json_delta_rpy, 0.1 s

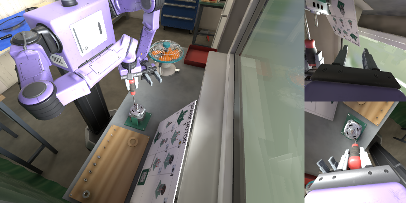R 383 -68 228, 0 0 -100, -69 -73 -1, 30. L 444 68 175, 80 -60 -6, 60 80 -1, 46. Base. Camera 721 -513 755, -29 58 -76, 89 46 1

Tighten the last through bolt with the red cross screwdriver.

{"right": {"position": {"x": 0.5, "y": 0.0, "z": -0.5}, "rotation": {"roll": 0.1, "pitch": 0.1, "yaw": -12.9}, "grip": 0.00}}
